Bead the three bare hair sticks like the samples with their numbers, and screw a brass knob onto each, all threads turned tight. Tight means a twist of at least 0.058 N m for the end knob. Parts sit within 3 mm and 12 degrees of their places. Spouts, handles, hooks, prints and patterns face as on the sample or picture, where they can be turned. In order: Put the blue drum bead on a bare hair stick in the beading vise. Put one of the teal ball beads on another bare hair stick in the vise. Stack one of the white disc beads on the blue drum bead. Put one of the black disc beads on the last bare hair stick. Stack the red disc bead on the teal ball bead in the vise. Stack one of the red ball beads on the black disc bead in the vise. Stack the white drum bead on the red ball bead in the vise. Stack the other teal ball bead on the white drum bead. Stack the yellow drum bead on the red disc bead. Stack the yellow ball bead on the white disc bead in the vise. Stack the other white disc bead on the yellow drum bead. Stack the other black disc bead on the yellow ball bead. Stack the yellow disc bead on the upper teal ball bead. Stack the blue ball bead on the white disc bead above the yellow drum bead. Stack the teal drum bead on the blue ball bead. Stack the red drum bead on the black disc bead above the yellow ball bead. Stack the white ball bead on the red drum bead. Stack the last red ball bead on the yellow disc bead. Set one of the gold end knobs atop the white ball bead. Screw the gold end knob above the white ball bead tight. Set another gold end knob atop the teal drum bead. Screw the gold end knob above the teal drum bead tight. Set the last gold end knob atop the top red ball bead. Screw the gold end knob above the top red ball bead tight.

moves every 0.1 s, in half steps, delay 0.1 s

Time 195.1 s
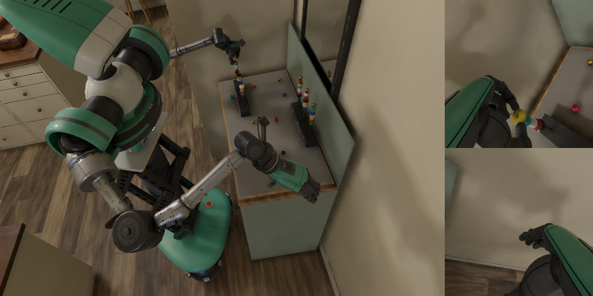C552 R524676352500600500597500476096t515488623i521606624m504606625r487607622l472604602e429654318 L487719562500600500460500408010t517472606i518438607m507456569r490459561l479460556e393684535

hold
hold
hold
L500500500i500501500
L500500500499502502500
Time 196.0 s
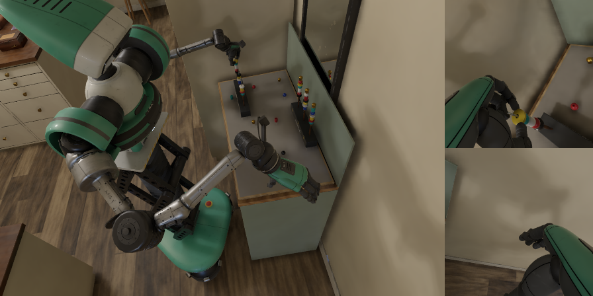C552 R524676352500600500597500476096t515488623i521606624m504606625r487607622l472604602e429654318 L487720562499600500460500408012t517473606i518437608m507456569r490459561l479460556e393683535

L500484500t499505500i499493500m500500501r500500501l500500501
L500466500t499503500i499493500m500500503r500500502l500500502
L500446500t500501500m500500504l500501502
L500436500r500500502l501501502
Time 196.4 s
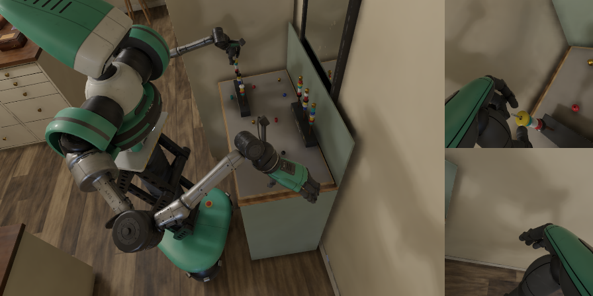C552 R524676352500600500597500476096t515488623i521606624m504606625r487607622l472604602e429654318 L487716562499600500460500408020t516478606i517431608m507457570r490459562l478460557e393683535

L500440500m500500502r500500502l500500501
L500454500r500500502l501500502e512488514
L500474500
hold
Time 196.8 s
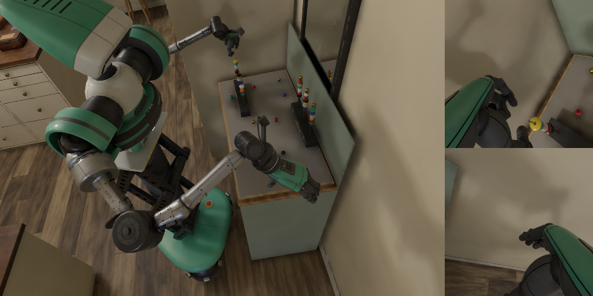C552 R524676352500600500597500476096t515488623i521606624m504606625r487607622l472604602e429654318 L487704562500600500460500408020t517478606i517429608m507457573r490459565l478461559e396681538

hold
hold
hold
Lt500502504i500496506m499500505
Lt501511513i501486514m498495523
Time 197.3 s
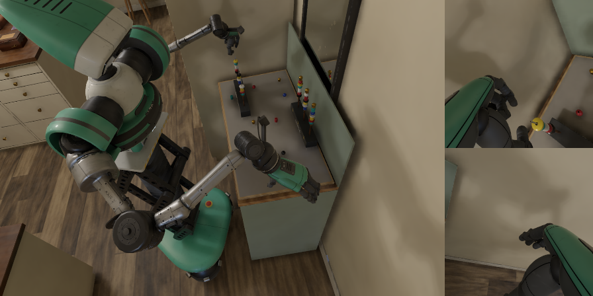C552 R524676352500600500597500476096t515488623i521606624m504606625r487607622l472604602e429654318 L487703562499600500460500408020t517478606i517429608m507457574r490459566l479461560e396681538

Lt502523517i503474516m498472544
Lt498530512i505473510m501448544
L500498500t499523504i504485503m502448527
Lt498512500i504494500m501464508
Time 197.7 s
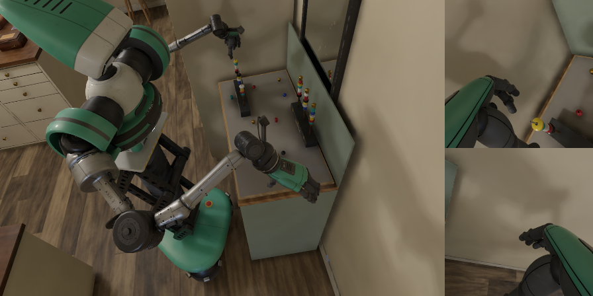C552 R524676352500600500597500476096t515488623i521606624m504606625r487607622l472604602e429654318 L487703562499600500460500408080t517504624i520399625m506421623r490459566l479461560e396681538

Lt499505499i503497499m500482500
L500500500
hold
L504502498500502500500t500495501i500503500m500505500
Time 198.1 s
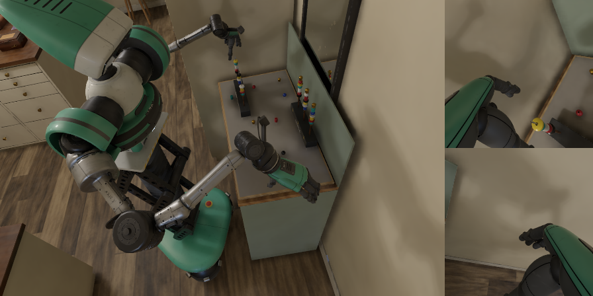C552 R524676352500600500597500476096t515488623i521606624m504606625r487607622l472604602e429654318 L487703562499600500460500408096t515512623i524397625m506394625r490459566l479461560e396681538

L520506491500508500500t500490501i500508500m500511500
L542516483500514500500t500488501i500509499m500513500
L558534475500522500500t500487500i500506499m500512500
L569548471500526500500t499488500i500507499m500512500
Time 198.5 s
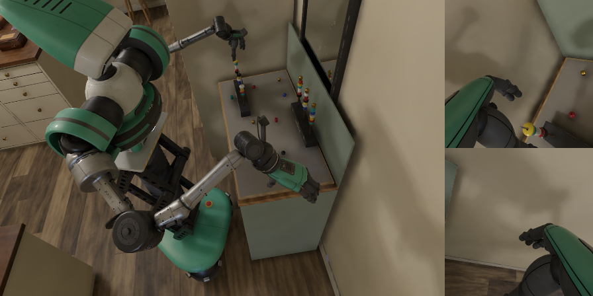C552 R524676352500600500597500476096t515488623i521606624m504606625r487607622l472604602e429654318 L493706559499600500453500412080t516501624i523407626m506406625r490459566l479461560e399680539

L574556469498528499500t499487500i500511500m500512500e538490510
L575558468500530497500t500487500i500511500m500512500e541488510
L572560468500530497500t500489500i500512500m500510500
L572560468501530498500t500497500i500505500m500505500
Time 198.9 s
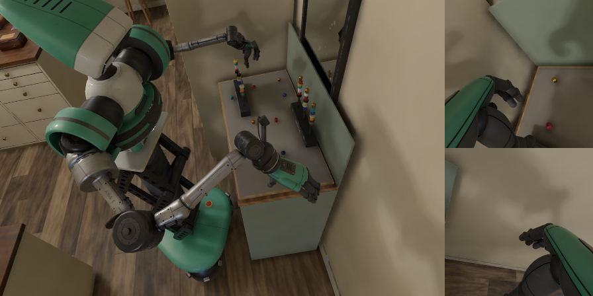C552 R525676352500600500597500476096t515488623i521606624m504606625r487607622l472604602e429654318 L509718553499600500436499423051t515486624i523419625m506421625r490459566l479461560e407678541

L572560468500530500500t500498500i500505500m500503500
L573560467498530499500i500501500
L572562468500530497500t500501500
L572562468500530497500t500499500i500501500
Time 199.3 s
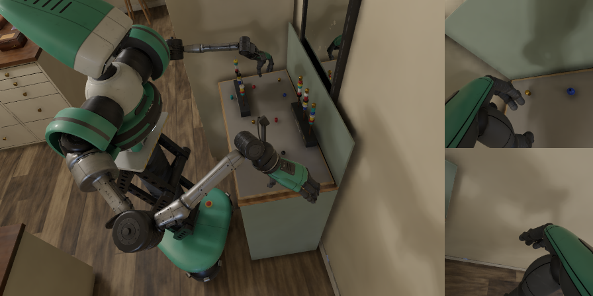C552 R524676352500600500597500476096t515488623i521606624m504606625r487607622l472604602e429654318 L524731546498600500421499439043t515482624i523424625m506425625r490459566l479461560e419677542

L572562468500530497500t500493499i500505499m500504499r500500499l500500499
L569564468498530499500t500499500i500501500m501500500r500500501l500501500
L565566470498530499500t500499500m500499500l500501500
L557562474500526497500t500502500r500500501l500500501
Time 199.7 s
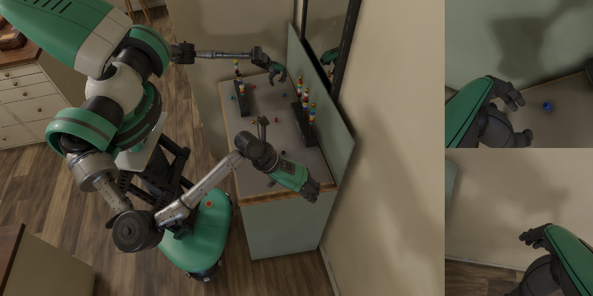C552 R524676352500600500597500476096t515488623i521606624m504606625r487607622l472604602e429654318 L539745540498600500409498458038t515480624i523427625m506427625r490460566l479461559e432681536

L541552481500520497500t500501500l500499500
L523536488500514497500
L511518493
hold
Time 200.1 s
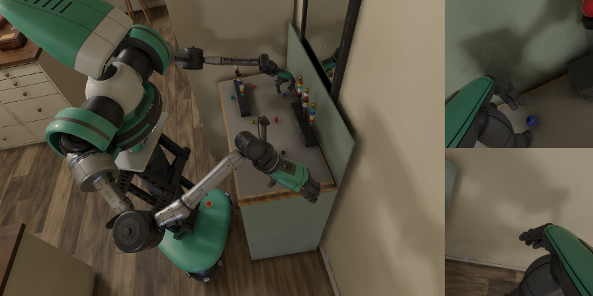C552 R525676352500600500597500476096t515488623i521606624m504606625r487607622l472604602e429654318 L547755537499600500404499471041t515481624i523425625m506425625r490460566l478461560e442684528

hold
L498500499500500500500
L498504499t500496500i500504500m500503500
L498516499t500495500i500505500m500504500
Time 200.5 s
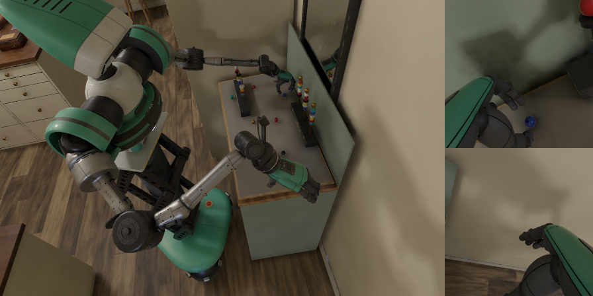C552 R524676352500600500597500476096t515488623i521606624m504606625r487607622l472604602e429654318 L547755537499600500404499471041t515481624i523426625m506425625r490460566l478461560e442684527

L499524502i500505500m500504500
L500526500t500496500i500505500m500504500
L500522500t500497500i500505500m500504500
L500514500t500497500i500505500m500504500
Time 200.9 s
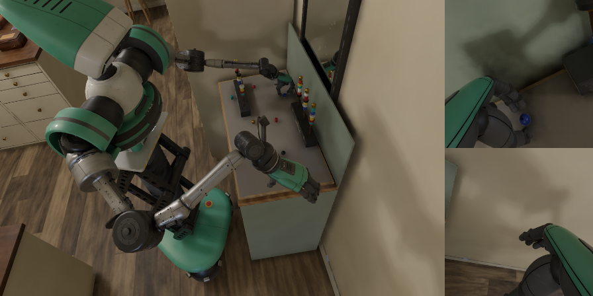C552 R524676352500600500597500476096t515488623i521606624m504606625r487607622l472604602e429654318 L547760537499600500404499471029t515475624i523432626m506430625r490460566l478461560e443686526

L500508500t500496500i500505500m500504500
L500502500500502500500i500505500m500504500
Lt500496500i500505500m500504500
L499500502500500500500t500496500i500506500m500504500
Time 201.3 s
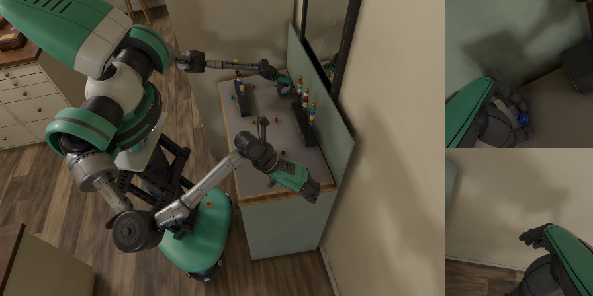C552 R524676352500600500597500476096t515488623i521606624m504606625r487607622l472604602e429654318 L547761537499600500404499472020t515472624i523438626m506435625r490460566l478461560e444686525

L500500500500498500500t500496500i500506500m500504500
Lt500501500m500504500
L498496499t500501500i500501499m500504500
L498478499m500505500
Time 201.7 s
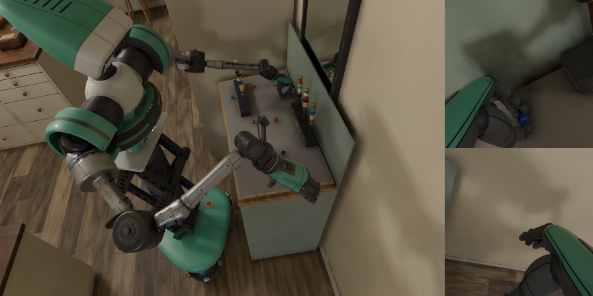C552 R524676352500600500597500476096t515488623i521606624m504606625r487607622l472604602e429654318 L547761537499600500404499471015t515471625i524442626m506440625r490460566l478461560e444686525

L496454499500504500500m500505500
L485428496500512500500t500497500i500502500m501500500
L468412492500520500500t501491498i499504499m500501499r500500499l501500499
L453406485500528500500t501486496i499506498m500503497r500500497l501500497
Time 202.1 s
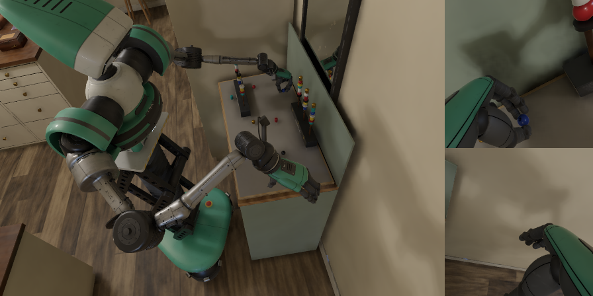C552 R525676352500600500597500476096t515488623i521606624m504606625r487607622l472604602e429654318 L545750536499600500403500476015t515472625i524442626m506442626r490460566l478461560e440684530

L444406480499532502500t501484495i498508497m499507496
L441406478499532502500r500500497
L438408475499532502500r500500497l501500498
L437410473499532502500l501500498
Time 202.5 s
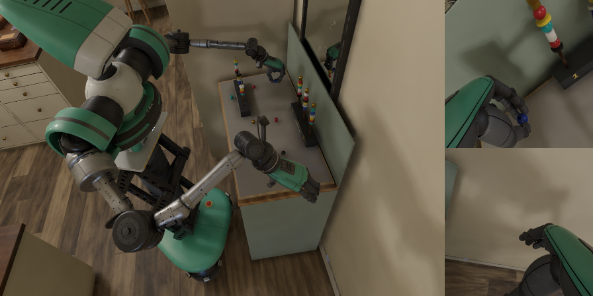C552 R524676352500600500597500476096t515488623i521606624m504606625r487607622l472604602e429654318 L533730532500600501400500498011t515469624i524443625m506443625r490460563l479461557e428671544

L436412471499532502500r500500497l500500498
L432412473499532502500i499508497r500500497l500500498
L426416477499534502500
L422424476499534502500t500487496r500499497l500499498
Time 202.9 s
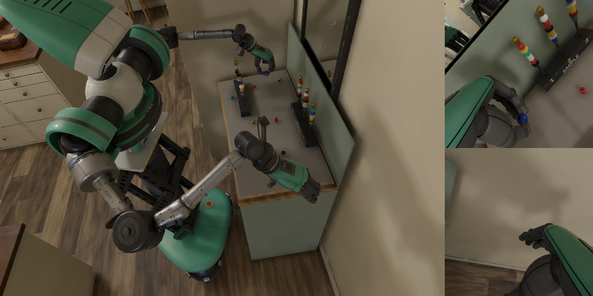C552 R524676351500600500597500476096t515488623i521606624m504606625r487607622l472604602e429654318 L519712526500600500402500521011t515468624i524443625m506443624r490460560l479461554e415665548

L417436472499532502500
L410458468500530503500
L411482470500528503500i498507498r500499499l500499499
L430502475499522502500
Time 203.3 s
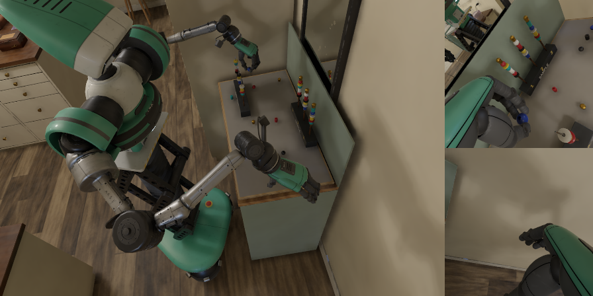C552 R524676352500600500597500476096t515488623i521606624m504606625r487607622l472604602e429654318 L501700520500600501410499543011t515469624i524444625m506443624r490459557l478460552e402670546

L454510484499516502500
L478508492t499488497m500506498r499499499l500499499
Lt499491498i499505498m500504499
Lr500499499
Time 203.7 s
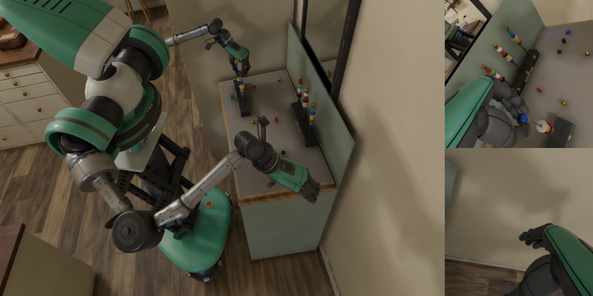C552 R524676352500600500597500476096t515488623i521606624m504606625r487607622l472604602e429654318 L493701516499600500414499551011t515469624i524444625m506443625r490458556l478458551e394674542

hold
L500502500500500503500
L500506500504500508500
L503510500507500511500
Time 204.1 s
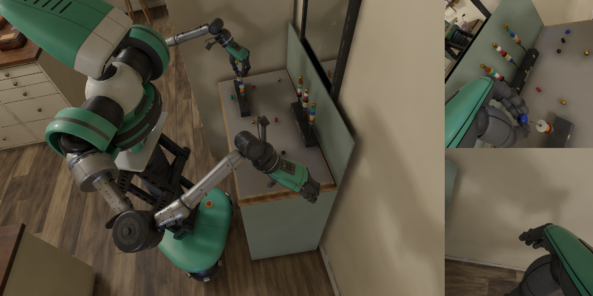C552 R524676352500600500597500476096t515488623i521606624m504606625r487607622l472604602e429654318 L493702517497600501414498551011t514469624i524444625m506442625r490457556l478458551e395673543

L504512498510502513500
L505514497508502512500
L503514497505500507500
L498516499
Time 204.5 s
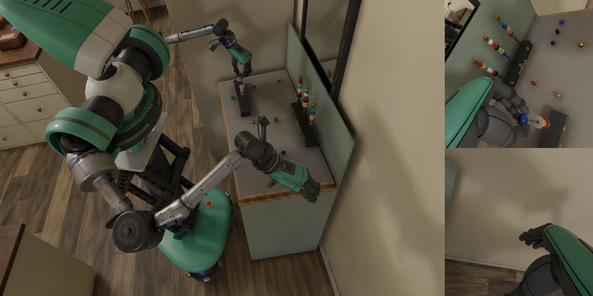C552 R525676352500600500597500476096t515488623i521606624m504606625r487607622l472604602e429654318 L494705516489599506415487551011t514469624i524444625m506442625r490457556l478458551e400670546

L497514500
L499514502
hold
hold
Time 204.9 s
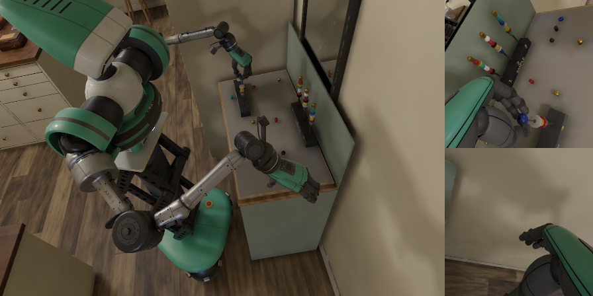C552 R524676352500600500597500476096t515488623i521606624m504606625r487607622l472604602e429654318 L493708516489599507415487551011t515469624i524444625m506442625r490457556l478458551e399670546

hold
L500520500e496496502
L500542500
L500546500
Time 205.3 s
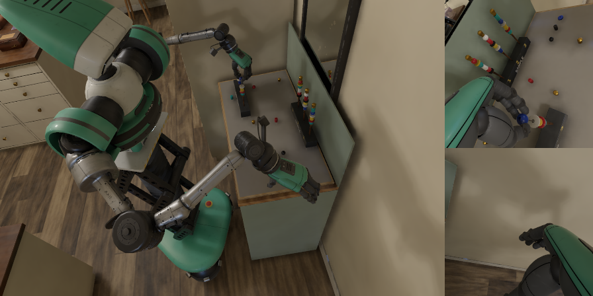C552 R524676351500600500597500476096t515488623i521606624m504606625r487607622l472604602e429654318 L493711516489599507415487551011t514469624i524444625m506442625r490457556l478458551e399670546

L502536501
L500520500
hold
hold
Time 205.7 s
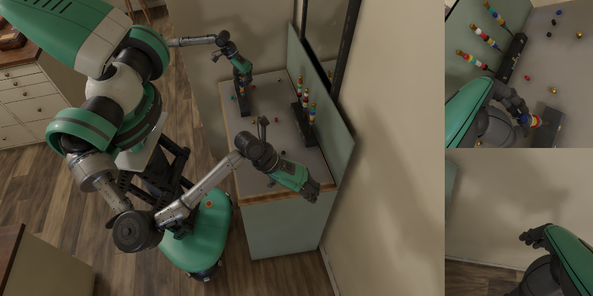C552 R524676352500600500597500476096t515488623i521606624m504606625r487607622l472604602e429654318 L493717516489599507415487551011t515469625i524444625m506442625r490457556l478458551e398670545

hold
L500500500500498500500t500495499i499502499m500502499
Lt499500500i500501500m500501500
Lt500501500i500499500m500499500
L500496500499502502500t500502500i500498500m500498500
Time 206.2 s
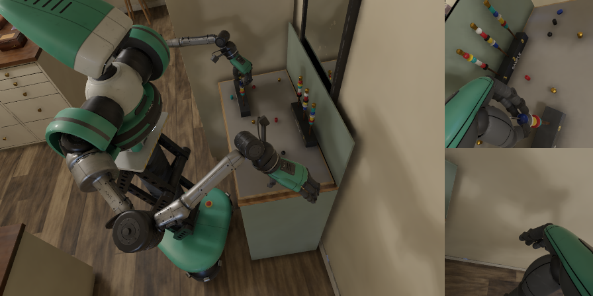C552 R524676352500600500597500476096t515488623i521606624m504606625r487607622l472604602e429654318 L493717516489599507415487550012t515470625i524443625m506442625r490457556l478458551e398671545

L500478500t500502500i500497500m500497500
L502458501t500503500i500497500m500497500
L500436500t500507500i500490500m500490500r500500503l501502502
L500422500i500489500m500490500r500501504l500501503
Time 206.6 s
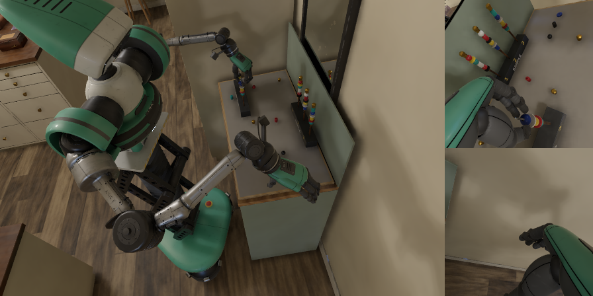C552 R525676352500600500597500476096t515488623i521606624m504606625r487607622l472604602e429654318 L493713516488599506415487551018t514473625i524441625m506439625r490457556l478458551e399670545

L500426500t501504500r500502507l501502506
L500442500m501496500l500501504
L500468500i499498500r500499504
L500490500500500500500r500500502l500500502
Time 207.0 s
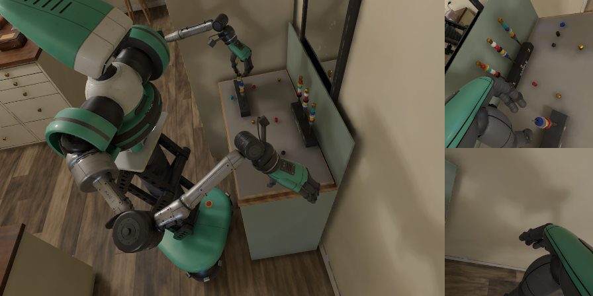C552 R524676352500600500597500476096t515488623i521606624m504606625r487607622l472604602e429654318 L494698516488599506415487551034t515478625i524430625m506429625r490459562l478460556e402669547

Lt500499500r500500502
hold
Ll500500501
Lt500504500i500495501m499504498
Lt500514501i498484502m499517487
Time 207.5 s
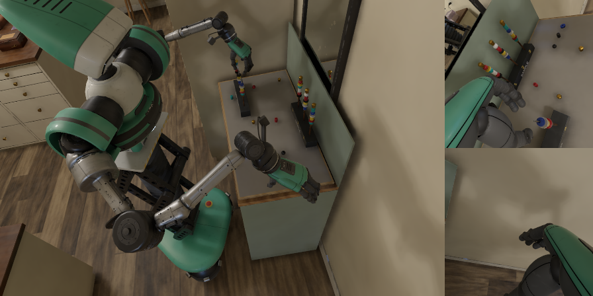C552 R524676352500600500597500476096t515488623i521606624m504606625r487607622l472604602e429654318 L494697516489599506415487551034t515478625i523429625m506429625r490459565l478460558e402669547

Lt500526501i496475501m499526469
Lt500529498i495472497m500523460r500501501l501500501
Lt500522497i494481496m501510468
Lm501502480
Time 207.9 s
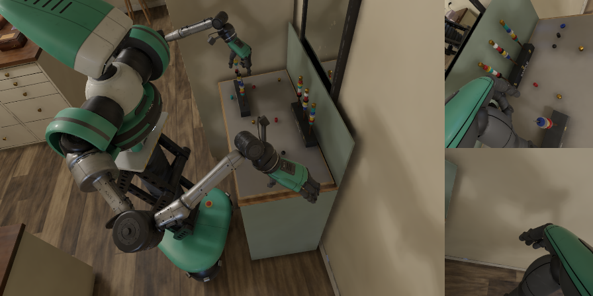C552 R524676352500600500597500476096t515488623i521606624m504606625r487607622l472604602e429654318 L494697516488599506415487551062t515505625i519400626m505456589r490460566l479460559e402669547

Lt500504499i497497499l500501500
Lm500500495
hold
L497500503501502498500t500496501i500510502
